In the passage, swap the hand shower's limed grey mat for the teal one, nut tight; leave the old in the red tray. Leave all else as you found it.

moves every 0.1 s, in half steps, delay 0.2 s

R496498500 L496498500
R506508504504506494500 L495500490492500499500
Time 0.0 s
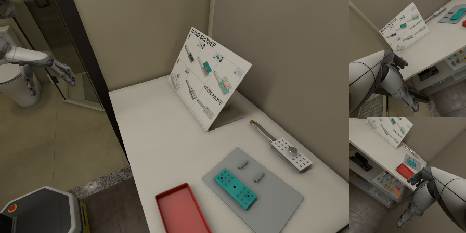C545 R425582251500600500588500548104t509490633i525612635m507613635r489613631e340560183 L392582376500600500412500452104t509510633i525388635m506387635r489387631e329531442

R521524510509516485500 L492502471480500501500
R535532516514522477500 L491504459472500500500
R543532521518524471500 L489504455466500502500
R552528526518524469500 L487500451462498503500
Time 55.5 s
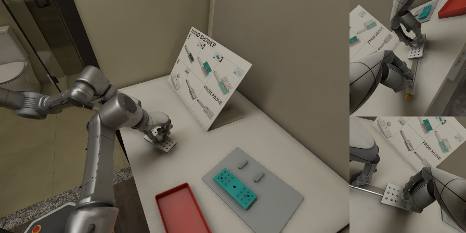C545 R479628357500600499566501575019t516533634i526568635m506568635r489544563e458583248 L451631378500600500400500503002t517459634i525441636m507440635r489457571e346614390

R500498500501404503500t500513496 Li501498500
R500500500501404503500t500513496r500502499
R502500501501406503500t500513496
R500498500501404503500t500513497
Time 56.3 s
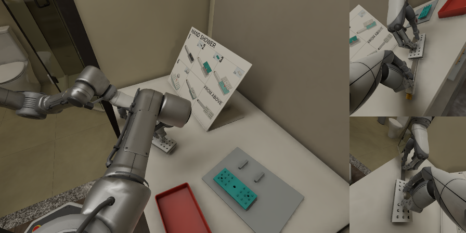C545 R479628356501600500434501575019t516533634i526568635m506568635r489547560e467561263 L451631378500600500400500503002t517458634i526440635m507440635r489457571e346614390

R495498502497438501500t499512497
R496498500497462501500t500506498i499497499m500497499 Lt499503501i500499501
R497498501497482501500t500501500i500501500m500501500
Rt500501500
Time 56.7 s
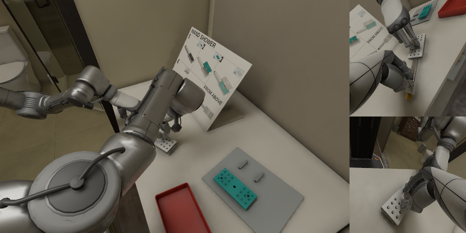C545 R479627357500600501404500530019t516532634i526567635m506568635r489547560e463560279 L451631378500600500400500503002t517458634i526440635m507440635r489457571e346614390

R496498500500498500500t500500499i500501500m500501500
R496500498500516500500t500500499i500501500m500501500
R498500499500546500500t500500499i500502500m500502500
R500500500500574500500t499497500i500506500m500506500r500499501e522510417
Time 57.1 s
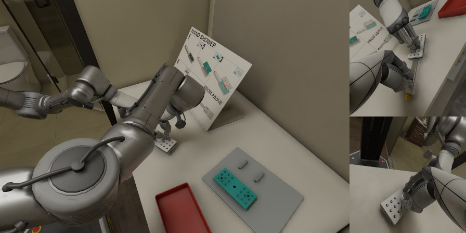C545 R479627357500600500404500530023t515530634i526569635m506569635r489547560e463560279 L451631378500600500400500504002t517459635i526441636m507440635r489457571e346614390

R499500497500594500500t499492500i500509500m500508500r500498505
R499498497500600500500i500507500r500499506
R499498497502600501500t499496500m501504500r500499506 Li500498500
R498500499503598499500r500499506e495530421
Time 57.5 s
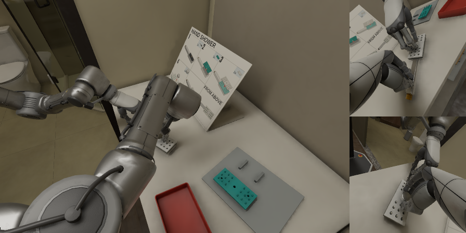C545 R479628356501600498434502575035t514525634i526577635m506576635r489545563e467562258 L451631378500600500400500503002t517459635i526441636m507440635r489457571e346614390

R495500502504598500500e473580439
R496500503504600500500r500499503e459600461
R497500501503602499500
R499500502502602496500
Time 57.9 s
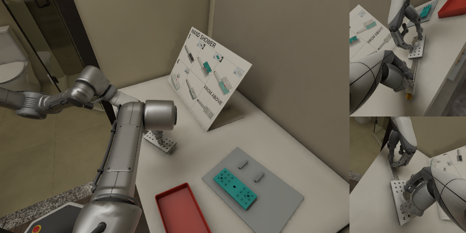C545 R479627356499600499502501600040t514522634i526578635m507578635r489544570e463574245 L451631378500600500400500503002t517458634i526440635m507440635r489457571e346614390

R499500502500604496500
R499500502499604497500
R499500502499606497500
R499500502499600497500t500502500i500497500m500497500
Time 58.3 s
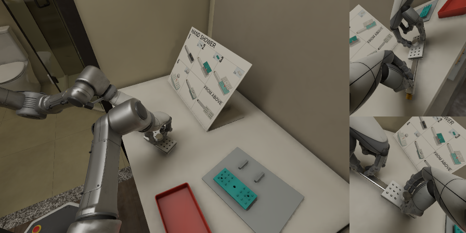C545 R479627356499600500571501570040t514522634i526578635m507579635r489543571e454590252 L451631378500600500400500503002t517458634i526440635m507440635r489457571e346614390

R499500502497586496500t501506500i500494500m500494500e463524587 Li500500501
R497500501496562498500t501509500i500491500m500491500
R497500501496530498500t502510500i500495500m500495500 Lt499504500
Rt500503500i500495500m500495500
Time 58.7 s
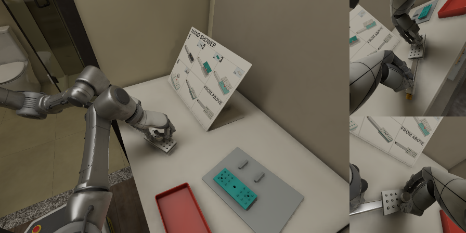C545 R479627357499600501599501510032t515526634i526574635m507574635r489543571e445597268 L451631378500600500400500503002t517458634i525440636m507440635r489457571e346614390

R500498500498502499500t500502500i500499500m500496500
Rt500502499i499497499m500498499
Rt500508498i499496499m500497499r500500497 Lt500501501i501497500
R498500499500492500500t501509498i499496499m500497498
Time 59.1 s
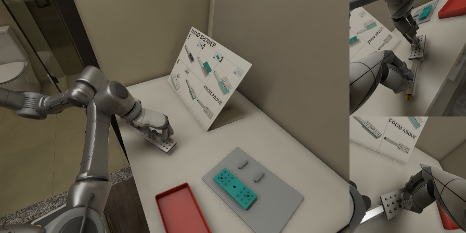C545 R479627357500600500600500502022t515531634i526570636m507569636r489543571e445597270 L451631378501600500400501503003t517460634i525442636m507440635r489457571e346614390

R498500499500474500500t500508498r500500497
R500500500500452500500t500508498i499494498m500495498r500500497 Lt500501501
R502500501500426500500t500508498r500500497e537474431
R500498500502410501500t500510498i499493499r500500497 Li500499501
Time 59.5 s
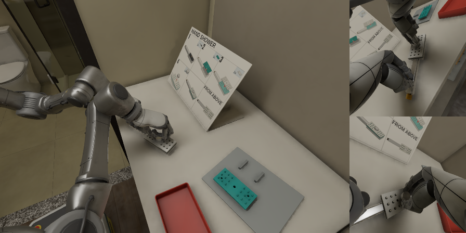C545 R479627357500600500599500515020t516533634i525570635m507569635r489543568e447596265 L451631378500600500400500503002t517458634i526440635m507440635r489457571e346614390

R500498500502406501500t500512497m500495499r500501497
R498498499502404501500t501513496i499493498m499494498r500501497 Lt500502501
R498498499501402503500t500513496r500501497
R500500500503402504500t500512497m500494498r500501498e546422467
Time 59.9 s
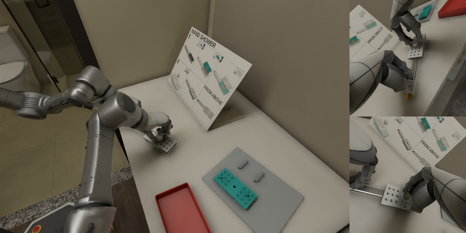C545 R479628357501600499569501573019t516533634i525568636m507568635r489544564e456587249 L451631378500600500400500503002t517458634i526440636m507440635r489457571e346614390

R500498500503404504500t500512497r500501498 Lt500502500
R500498500503406504500t500512496r500501499
R500498500501406503500t500512496r499501499
R500498500501404503500t500512496
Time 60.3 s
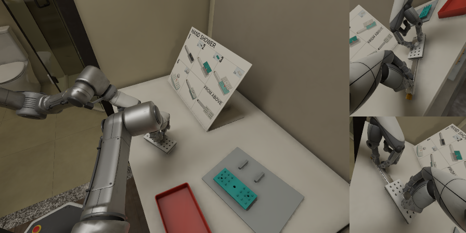C545 R479628356501600499502501600019t516533634i525568635m506568635r489545561e465570246 L451631378500600500400500503002t517459634i525441636m507440635r489457571e346614390

R499498502501404503500t500512497 Lt500502501
R497496501499404502500t500512497
R497496501499404502500t500512497
R496498503499412502500t500512497i499494499
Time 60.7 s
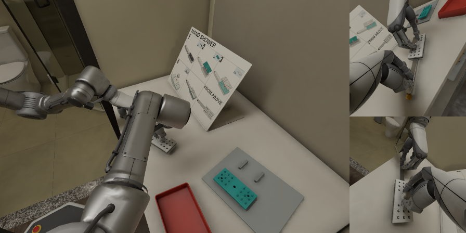C545 R479628356500600501436500577019t516533634i526568635m507568635r488546560e466564261 L451631378500600500400500504002t517459634i525441635m507440635r489457571e346614390

R496498503497434501500t499512497
R496496500497458501500t500507498i500497499m500497499 Li501497500
R496498500498478499500t500501500i500500499m500501500
R498498499t500500499i500501500
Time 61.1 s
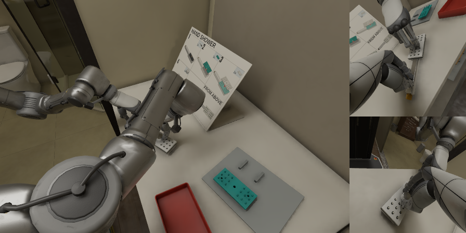C545 R479628357499600501404499528019t516532634i526567635m507567635r488546560e463561279 L451631378500600500400500504002t517459634i526440635m507440635r489457571e346614390

R498498499498498499500i500502500m500502500
R498498499498512499500t500500499i500502500
R498498499498540499500i500502500m500502500 Li500500501
R498500499500568500500t500497500i500505500m500505500
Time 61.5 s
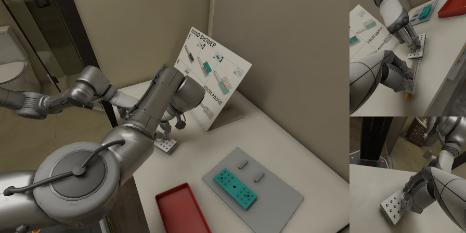C545 R479627357500600501403500526023t515530634i526569635m507569635r488546560e463561279 L451631378500600500400500503003t517458634i526439635m507440635r489457571e346614390

R499500497500590500500t499493500i500508500m500508500r500498505e519518400
R501500498500600500500t499492500m500507500r501497507
R501500498502604501500t499496500r501498508 Li500499500
R496500498503602499500r501499506
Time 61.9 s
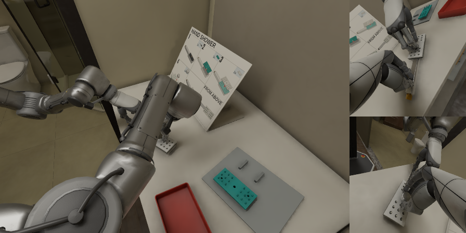C545 R479627357501600498438502579037t514524634i526577635m507577635r489544564e466564259 L451631378500600500400500503003t517459635i526440636m507440635r489457571e346614390

R496500500504600500500r500500504e481556436
R495500502504600500500
R496500503503602499500
R498500504502602496500i500501500
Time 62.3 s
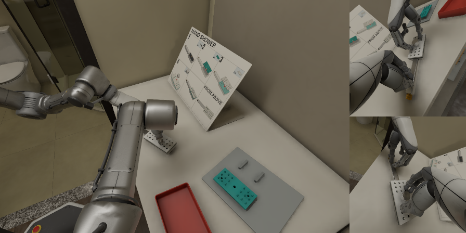C545 R479628356499600499500501600039t514523634i526578635m507578635r489543570e463574245 L451631378500600500400500503003t517459634i526440636m507440635r489457571e346614390

R497500501502602496500 Li499500500
R499500502499604497500
R499502502498606499500 Li500501500
R499502502499600497500t500502500i500499500m500498500
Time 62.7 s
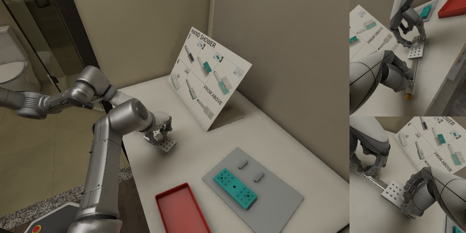C545 R479627356498600501576501565039t514523634i526579635m507578635r489543571e454589252 L451631378500600500400500503003t517458634i525440635m507440635r489457571e346614390

R497500501497586496500t501505500i500495500m500494500
R497500501496566498500t501508501i500492501m500491501
R497500501496534498500t502510501i500490501m500494501
R500500500496510498500t500503500i500496500m500495500
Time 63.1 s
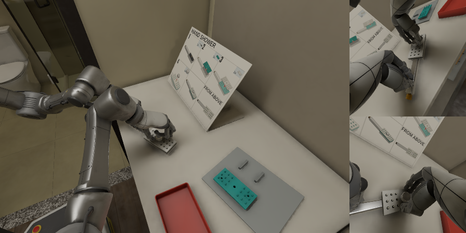C545 R479627357499600502599501511033t515526634i526576635m507574635r489543571e445597268 L451631378500600500400500503002t517458634i526441635m507440635r489457571e346614390

Rt501503500i500495500m500496500 Lt500503500
Rt500504499i499497499m500497499
R498498499500494500500t501510498i499494499m500495498r500500498
R498500499500478500500t501515496i499493498m500494497r500500497e516490477 Li500499500
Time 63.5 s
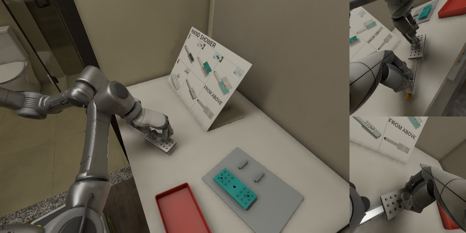C545 R479627357500600500600500502021t515531635i526568636m507568636r489543571e445597270 L451631378500600500400500503003t517459634i525441635m507440635r489457571e346614390

R500500500500454500500t501514496r500500497
R500498500500428500500t501515495i499491497m500492497r500500497 Lt500501501
R500498500502412501500t501515496r500500497 Li500499501
R500498500502404501500t501514496r500500497e542456422
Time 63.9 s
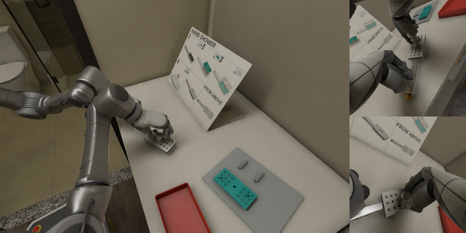C545 R479628357500600500596500527019t516533634i526568636m507568635r489543568e449594261 L451632378501600500400501503003t517459634i525441635m507440635r489457571e346614390

R498498499502402501500t501514496i498493498r500501497 Lt500501501
R498498499502404501500t501514496r500501497
R498498499504404502500t501515496r500501497 Li501498500
R500498500503404504500t501515496
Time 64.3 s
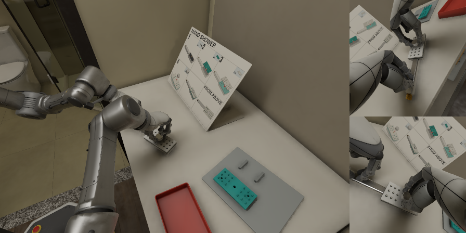C545 R479628357501600499548501588019t516533634i526567635m507568635r489544563e458583247 L451631378500600500400500503002t517459634i525441636m507440635r489457571e346614390

R500498500501404503500t501515496r500501498
R500500500501404503500t501515496i499492498
R500500500501406503500t501514496r500502499
R499498502501404503500t501514496 Li500499501
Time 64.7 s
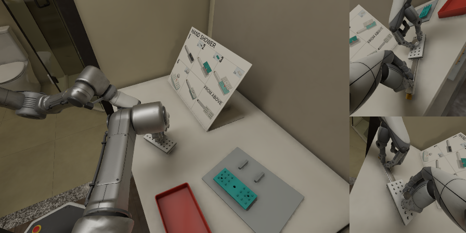C545 R479628356501600499486501599019t516533634i525568636m507568635r489545561e466567249 L451631378500600500400500503002t517458634i526440635m507440635r489457571e346614390

R499498502501402503500t501514496
R497500501499404502500t501514496
R496500503499412502500t501514496 Lt500502500
R496498500499432502500t501514496
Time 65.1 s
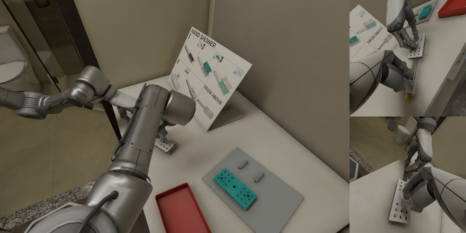C545 R479627356500600501424500566019t516533634i526568636m507568635r489547560e466563267 L451631378500600500400500503002t517458634i526441636m507440635r489457571e346614390

R496498500497454501500t500509498i499495499m500496499
R497498501497476501500t500502500i500499500m500499500
R498500499498492499500t500500499i500501500m500501500 Lt500501501i500497501
R496500498498496499500t500500499i500501500m500501500
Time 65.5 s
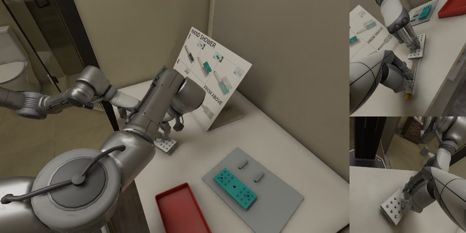C545 R479627357499600501403499526020t515532634i526568636m507567636r489547560e462561280 L451631378500600500400500504002t517459634i526441635m507440635r489457571e346614390

R498500499498508499500i500501500m500502500
R498498499500538500500t500501500i500502500 Li500497500
R498498499500568500500t500497500i500505500m500504500
R499500497500588500500t499493500i500508499m500508499r500498504e522514399
